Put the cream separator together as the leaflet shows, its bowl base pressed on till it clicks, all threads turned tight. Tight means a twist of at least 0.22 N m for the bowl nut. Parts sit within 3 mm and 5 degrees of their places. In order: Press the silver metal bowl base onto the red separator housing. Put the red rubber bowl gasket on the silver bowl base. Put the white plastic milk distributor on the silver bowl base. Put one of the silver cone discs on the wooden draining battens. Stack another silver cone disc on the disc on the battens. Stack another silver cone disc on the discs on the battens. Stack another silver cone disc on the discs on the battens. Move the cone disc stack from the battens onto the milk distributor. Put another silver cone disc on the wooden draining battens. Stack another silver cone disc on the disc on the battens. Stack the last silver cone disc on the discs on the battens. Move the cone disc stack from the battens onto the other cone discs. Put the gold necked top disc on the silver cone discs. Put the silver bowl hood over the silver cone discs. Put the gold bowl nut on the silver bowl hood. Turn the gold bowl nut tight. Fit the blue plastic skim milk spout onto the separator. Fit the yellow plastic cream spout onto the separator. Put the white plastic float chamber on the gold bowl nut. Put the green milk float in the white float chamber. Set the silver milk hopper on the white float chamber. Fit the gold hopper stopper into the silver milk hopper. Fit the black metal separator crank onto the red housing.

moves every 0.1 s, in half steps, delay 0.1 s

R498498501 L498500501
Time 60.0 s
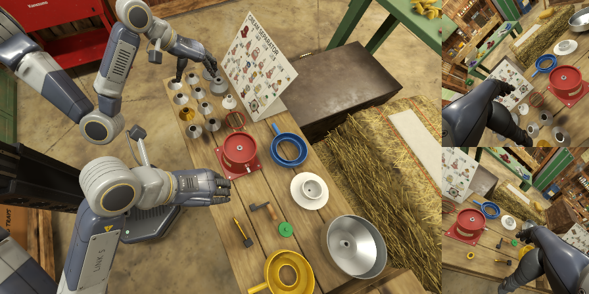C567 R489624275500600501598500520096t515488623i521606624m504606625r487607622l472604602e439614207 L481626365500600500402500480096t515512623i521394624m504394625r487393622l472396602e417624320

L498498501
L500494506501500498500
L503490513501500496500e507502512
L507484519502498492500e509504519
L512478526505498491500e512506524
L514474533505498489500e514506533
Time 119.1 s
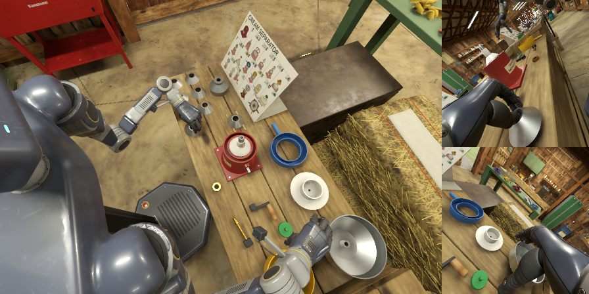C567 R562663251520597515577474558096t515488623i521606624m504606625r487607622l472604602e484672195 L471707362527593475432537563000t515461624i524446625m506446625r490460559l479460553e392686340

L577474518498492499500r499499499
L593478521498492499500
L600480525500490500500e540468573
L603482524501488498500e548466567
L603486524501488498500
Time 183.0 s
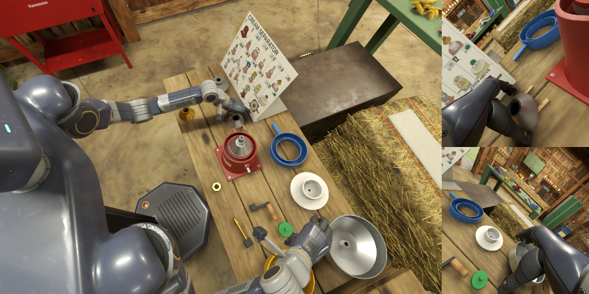C567 R562663251520597516577474558096t515488623i521606624m504606625r487607622l472604602e484672195 L519711377501600500401501488094t515507624i524398625m506399626r490459566l479461559e416673364

L497508500
L497508500
L497510500
L497508500
L498504499
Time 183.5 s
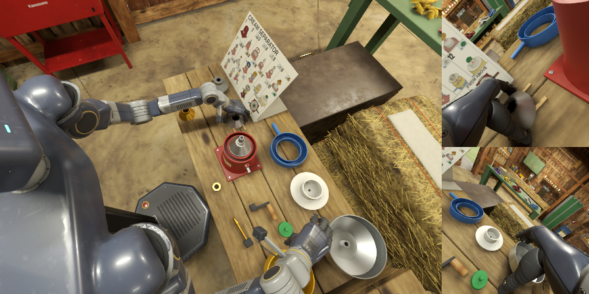C567 R562663251520597516577474558096t515488623i521606624m504606625r487607622l472604602e484672195 L519714377501600500401501488094t515507624i524398625m506399626r490459566l479461559e416674363

hold
Lm500499500
hold
Lt501500500
L497500500
Lt501497500i500504500m500504500
L498500499499500502500t500495500i500505500
Li500505500m500505500
Lt500495500i500504500m500505500
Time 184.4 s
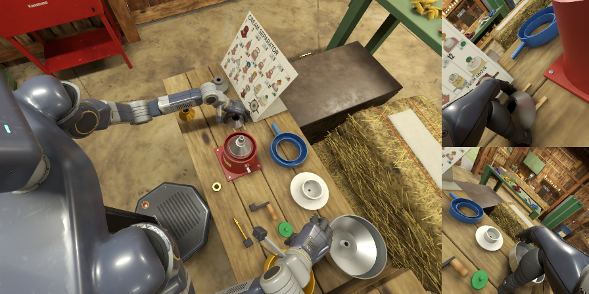C567 R562663251520597516577474558096t515488623i521606624m504606625r487607622l472604602e484672195 L519714377501600500401501488089t515505624i524402626m506401625r490459566l479461559e416674363

L497500500t500495500i500505500m500505500
Lt500495500m500505500
Lt499500500i500499500m500506500
Li500499500
Lm500506500
Lt501495500i500502500m500501500
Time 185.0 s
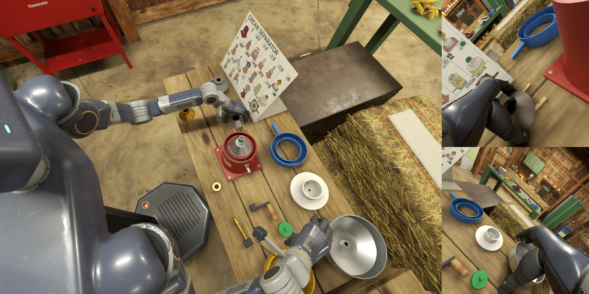C567 R562663251520597516577474558096t515488623i521606624m504606625r487607622l472604602e484672195 L519714377501600500401501488080t515501624i524405625m506407625r490459566l479461559e416674363

Lt501490501i500504501m500503501r500500497l500500498
hold
Li500504500m500504500r500500497l501500497
Lt500492501r500500497
Lm500505500l501499498
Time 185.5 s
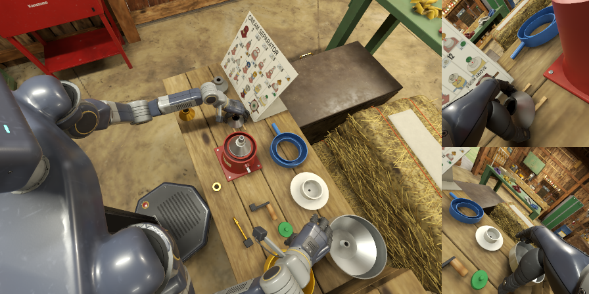C567 R562663251520597516577474558096t515488623i521606624m504606625r487607622l472604602e484672195 L519714377501600500401501488077t515499625i524407626m506407625r490460563l479461557e416674363

Lr500500497l500500498
hold
L497498500t499492500r500499497l500500498
L498484499
L498466496
L501450490r500499499l500499499
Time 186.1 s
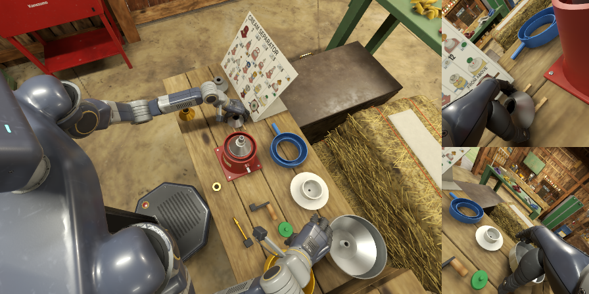C567 R562663251520597516577474558096t515488623i521606624m504606625r487607622l472604602e484672195 L519712377500600500401500488077t515500624i524407625m506407625r490459559l479460553e416674363

L500438482500502500500e507484519
L499424467500504500500
L498414459500506500500
L499410452500506500500
L499408449500504500500
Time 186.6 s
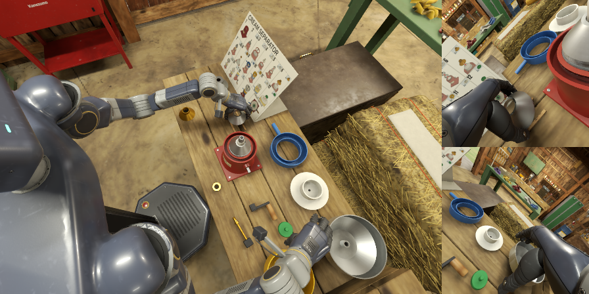C567 R562663251520597516577474558096t515488623i521606624m504606625r487607622l472604602e484672195 L519692369501600500400501491077t514500624i524407625m506407625r490458558l478459553e419670367

L500408448500506500500
L500408445499506502500e542460522
L500412442499506502500e546456520
L501416438500506500500e549456513
L500422429500508500500t501492501i499503501r500499499
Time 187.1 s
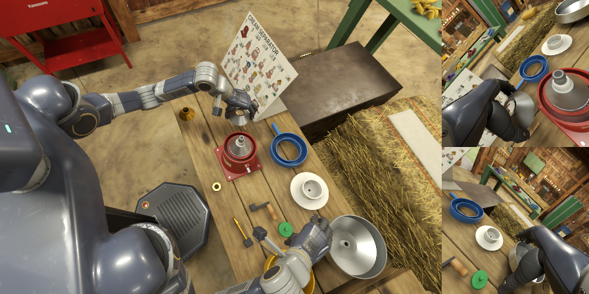C567 R562663251520597515577474558096t515488623i521606624m504606625r487607622l472604602e484672195 L519668354501600500400501496077t514500624i524407625m506407625r490458558l478459553e429661372

L499434421500508500500
L500460413500508500500
L500484416500510500500
L499510436
L498530459498504499500
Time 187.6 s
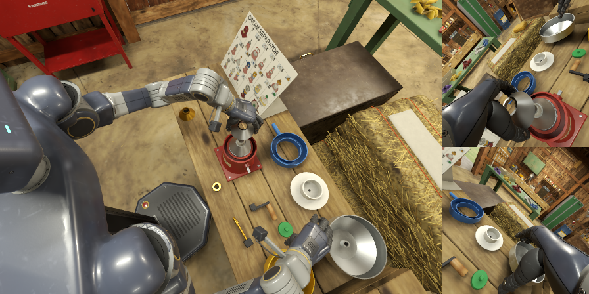C567 R562663251520597516577474558096t515488623i521606624m504606625r487607622l472604602e484672195 L520656332501600501400501504077t515499624i524407626m506407625r490457557l478459553e443653370

L497536482
L497532495
L497518500
hold
hold
